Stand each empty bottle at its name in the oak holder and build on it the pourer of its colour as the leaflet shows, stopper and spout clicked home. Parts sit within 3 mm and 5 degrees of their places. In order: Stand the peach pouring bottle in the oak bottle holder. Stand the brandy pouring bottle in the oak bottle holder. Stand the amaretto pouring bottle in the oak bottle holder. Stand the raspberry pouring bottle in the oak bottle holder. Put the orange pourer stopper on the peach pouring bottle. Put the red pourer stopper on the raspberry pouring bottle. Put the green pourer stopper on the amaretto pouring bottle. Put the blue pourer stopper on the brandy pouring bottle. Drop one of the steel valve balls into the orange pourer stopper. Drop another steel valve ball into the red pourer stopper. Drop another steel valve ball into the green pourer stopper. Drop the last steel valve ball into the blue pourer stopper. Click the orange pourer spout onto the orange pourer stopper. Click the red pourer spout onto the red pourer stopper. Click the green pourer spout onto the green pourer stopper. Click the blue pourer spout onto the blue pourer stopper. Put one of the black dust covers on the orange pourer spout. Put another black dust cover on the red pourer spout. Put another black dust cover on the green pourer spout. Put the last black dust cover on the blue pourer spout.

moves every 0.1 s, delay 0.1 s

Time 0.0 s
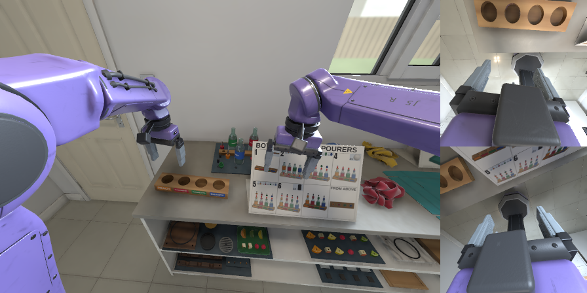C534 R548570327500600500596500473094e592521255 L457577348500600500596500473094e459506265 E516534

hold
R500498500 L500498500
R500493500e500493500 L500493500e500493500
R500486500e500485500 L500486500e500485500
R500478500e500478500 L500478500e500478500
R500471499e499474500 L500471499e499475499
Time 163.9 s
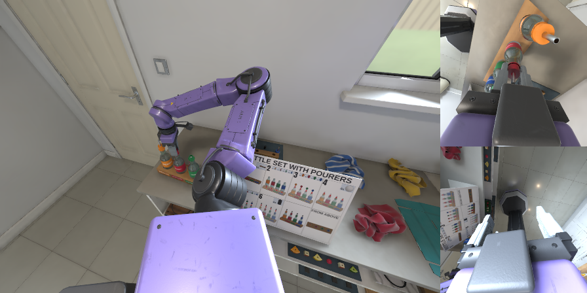C546 R611566222500600500509500400094e559517156 L448626368500600500499500600025e526542354 E585546

hold
L500500499500500500517
hold
hold
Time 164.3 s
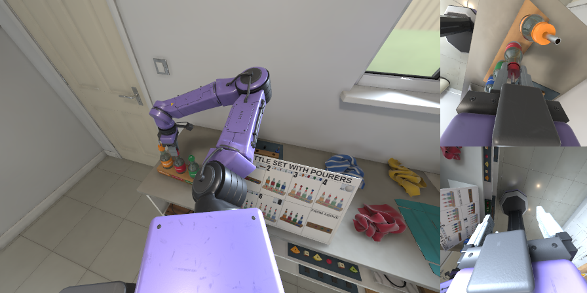C546 R611566222500600500509500400094e559517156 L448626368500600500499500600042e526542354 E585546

L500500500
hold
hold
hold
Le494486495
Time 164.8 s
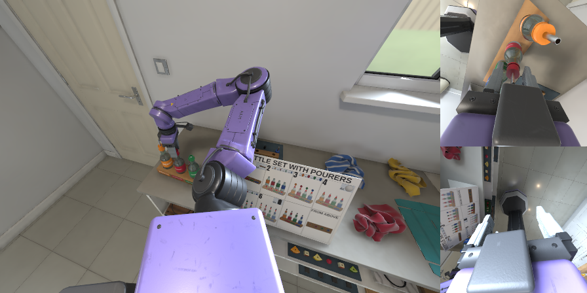C546 R611566222500600500509500400094e559517156 L448626368500600500499500600042e526542354 E585546

Le488474491
Le483466487
Le481466486
Le479468485
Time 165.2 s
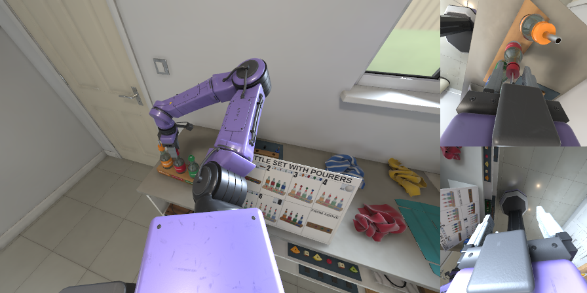C546 R611566222500600500509500400094e559517156 L448626368500600500499500600042e521532351 E585546

Le477469483
Le476471482
Le479476484
hold
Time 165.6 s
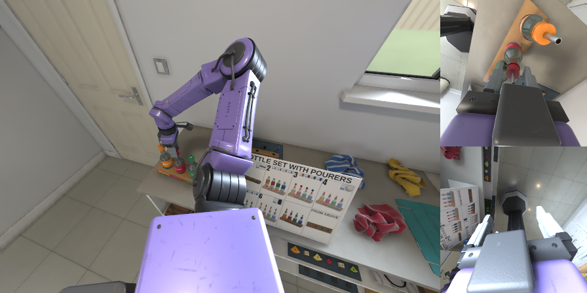C546 R611566222500600500509500400094e559517156 L448626368500600500499500600042e512522345 E585546

hold
hold
hold
L500489500e508499498
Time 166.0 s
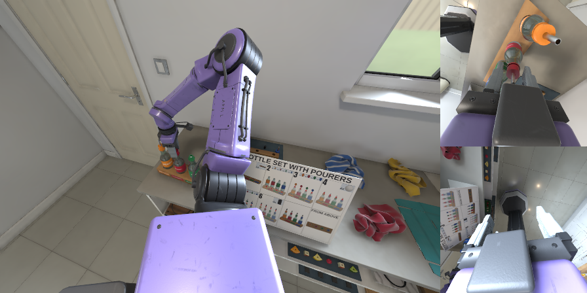C546 R611566222500600500509500400094e559517156 L448626368500600500499500600042e511520344 E585546

L500475500e517500496
L500458499e527501494
L504448499500499500500e530498488
L517446500500496501500e535493479
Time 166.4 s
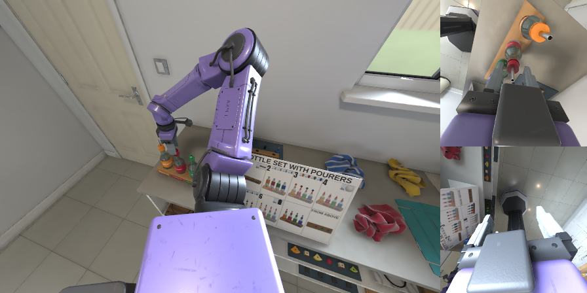C546 R611566222500600500509500400094e559517156 L449614368500600500499500600042e519520342 E585546

L533452501500493502500e541491470
L549470501500490502500e545492463
L561487501499488503500e548498460
L567501500499487503500e548505460
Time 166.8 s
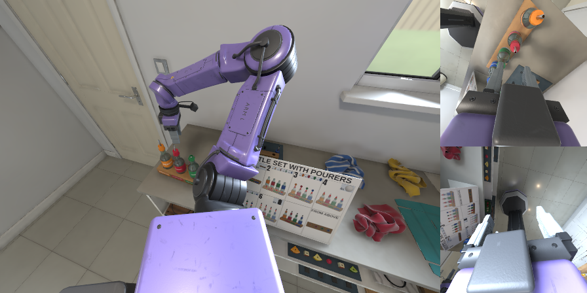C546 R611566222500600500509500400094e559517156 L463602368496600500488500599042e534518330 E585546

L568507501499487503500e547511461
L568511500499486503500e543514462
L567512500499486503500e538515461
L568512500498486503500e532515462
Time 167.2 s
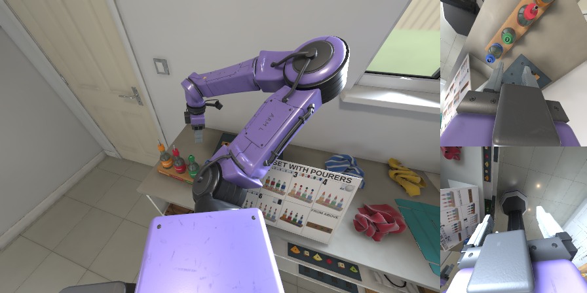C546 R611566222500600500509500400094e559517156 L483604369492600498474500597042e550523316 E585546

L568511500498486503500e527515463
L568512500498486503500e522515466
L568515500499486502500e519515470
L567518501499487502500e515515476
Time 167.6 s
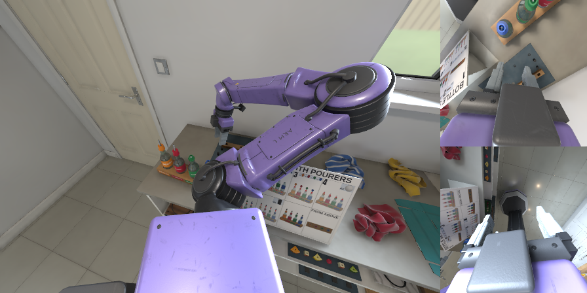C546 R611566222500600500509500400094e559517156 L507608369488599495458500591042e559528304 E585546

L566521500498487502500e513514482
L564525500498487502500e511515488
L562530500498487502500e511516494
L558538500498488502500e511519500
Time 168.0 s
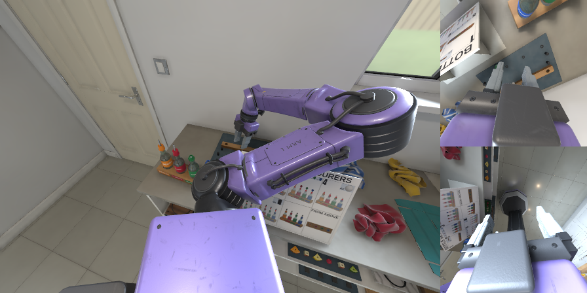C546 R611566222500600500509500400094e559517156 L529615369485598491445500583042e564534299 E585546

L554544500498489501500e511522505
L545552500499491501500e511525510
L536556500499493500500e511529513
L524555500499495500500e510529514
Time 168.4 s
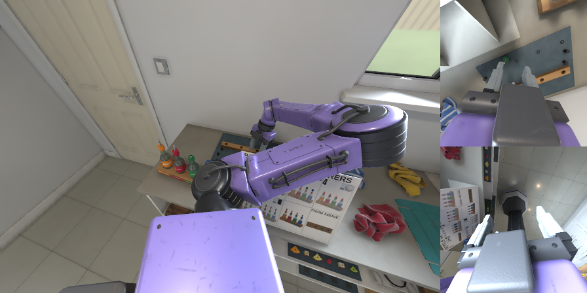C546 R611566222500600500509500400094e559517156 L547631369484598487435499576042e567543302 E585546

L514549500e508527513
L507538500
L503527500
L501516500
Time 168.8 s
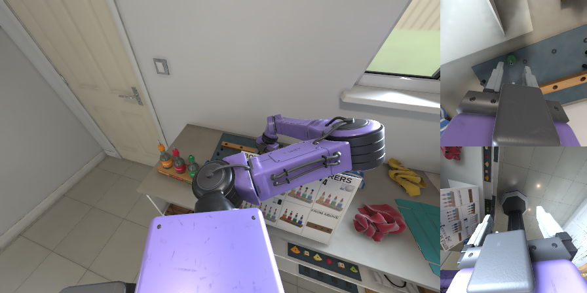C546 R611566222500600500509500400094e559517156 L552648369484598485432500573042e570551306 E585546

L500508500
hold
hold
L500500500
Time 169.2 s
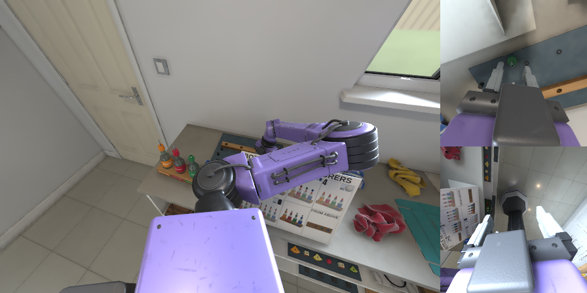C546 R611566222500600500509500400094e559517156 L552651369485598486432500574042e570552306 E585546

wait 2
L500510499
L500522497
L500534497e504521504
L500538498
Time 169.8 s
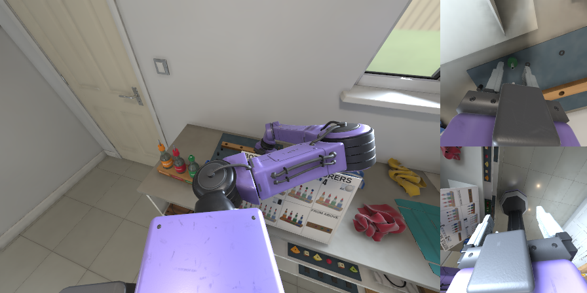C546 R611566222500600500509500400094e559517156 L552658368484598486432500573042e571555308 E585546

L500534499501500500500
L500526500
L500516500
L500509500
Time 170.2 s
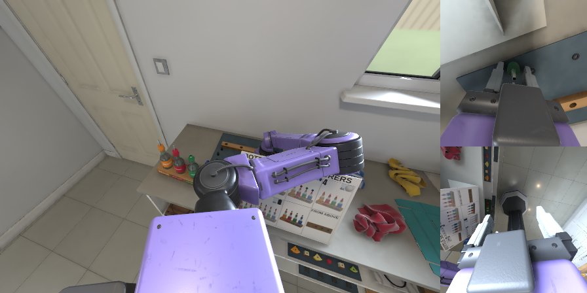C546 R611566222500600500509500400094e559517156 L552667368484598486432500574042e571562310 E585546

hold
hold
hold
L500500500500500500460
L499500500500500500460
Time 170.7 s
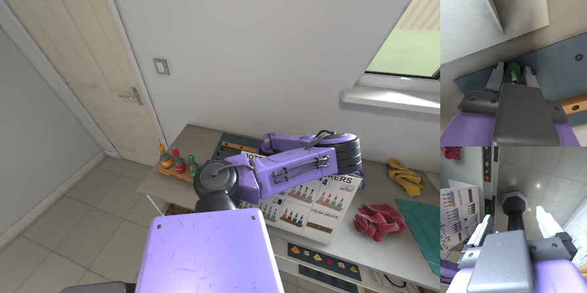C546 R611566222500600500509500400094e559517156 L552668368484598486432500574042e571562310 E585546

L499500499500500500460
hold
hold
L500500500
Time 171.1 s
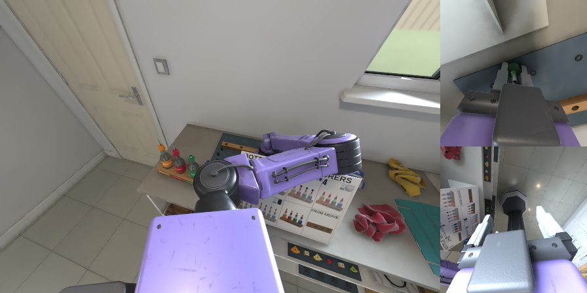C546 R611566222500600500509500400094e559517156 L552668368484598486432500574026e571562310 E585546

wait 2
L497489501
L492478503500499500500e499488497
L481467507500498500500e497483501
L468463511500497500500e495480505
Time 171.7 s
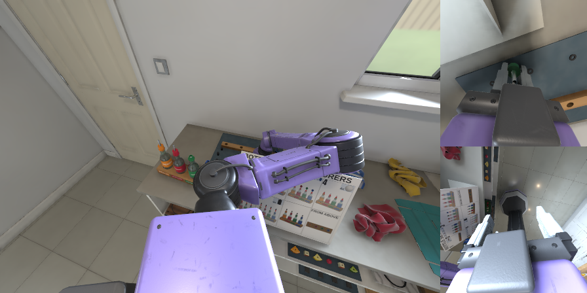C546 R611566222500600500509500400094e559517156 L548660370485598486431500573026e571559310 E585546

L457461514500496500500e492479513
L450462515500495500500e490480517
L446463514499494500500e489482520
L444465512499494500500e488484521
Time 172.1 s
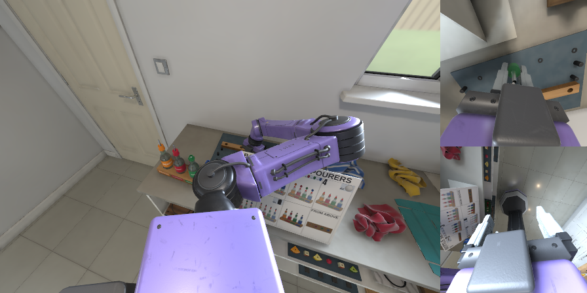C546 R611566222500600500509500400094e559517156 L531647375486598485427500568026e568552315 E585546

L443465509500494500500e487486521
L442466505500494501500e487487520
L442466500500494501500e486487519
L442467496500494501500e485487519
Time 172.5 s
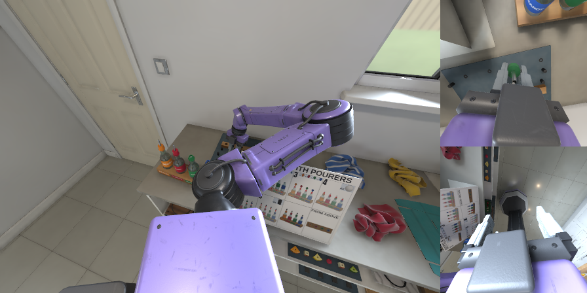C546 R611566222500600500509500400094e559517156 L511635376487598484422500563026e563546322 E585546

L442467491500494501500e486489517
L443468487500494500500e486490517
L444469482499494500500e486492517
L445470478499494500500e485493517
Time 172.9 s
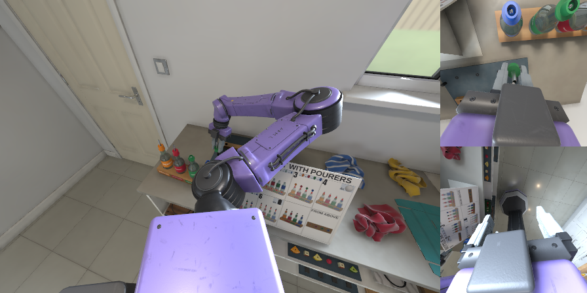C546 R611566222500600500509500400094e559517156 L491623372489598483418501557026e558542328 E585546

L445472474499494501500e484494518
L446474472500494501500e483495519
L452482474500494501500e483498520
L461492478e484501519
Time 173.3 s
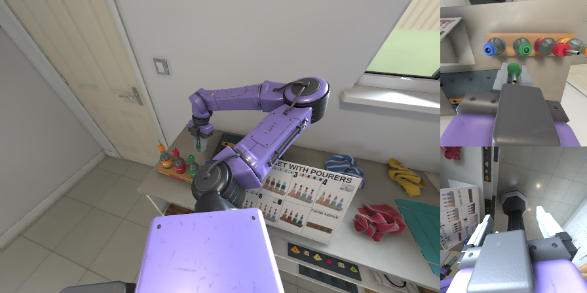C546 R611566222500600500509500400094e559517156 L474616363490598483414500551026e552540335 E585546

L476504486499497501500e489504514
L489511494e494505509
L497511498
L500507500
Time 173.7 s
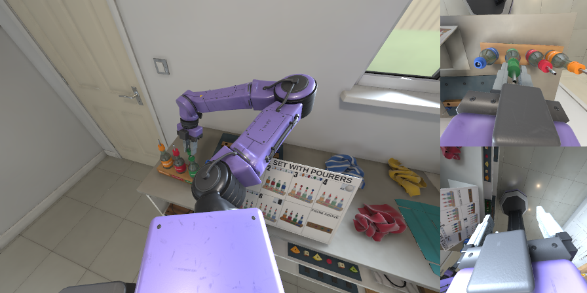C546 R611566222500600500509500400094e559517156 L468618360490598482413500549026e549541339 E585546

hold
hold
hold
hold
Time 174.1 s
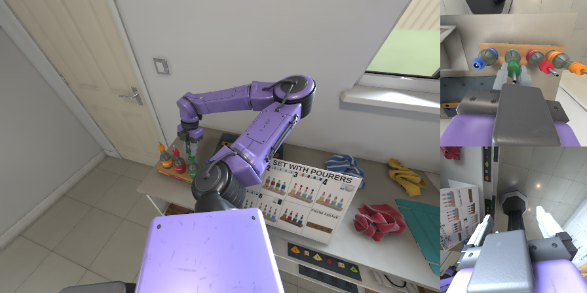C546 R611566222500600500509500400094e559517156 L468618360490598482413500549026e548541339 E585546

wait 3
L500504500
L500507500
L500509500
L500508501
